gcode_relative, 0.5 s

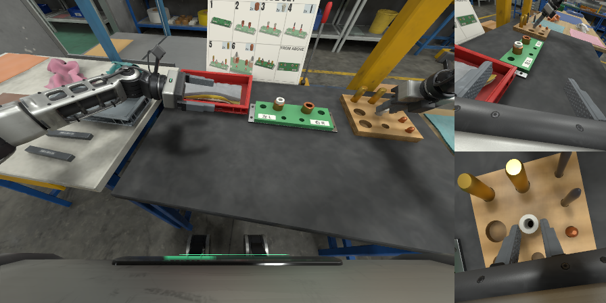R 518 -532 873, 46 -9 -88, -17 -98 0, 31. L 504 51 938, 7 -98 -21, -100 -7 0, 110. Base. Head 0 55. Camera 112 0 1204, 57 0 -82, 0 -100 0

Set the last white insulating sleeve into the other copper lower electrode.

T1 G91 G1 X0.1 Y-0.1 Z7.8 A0.0 B0.0 C0.0 S18.6
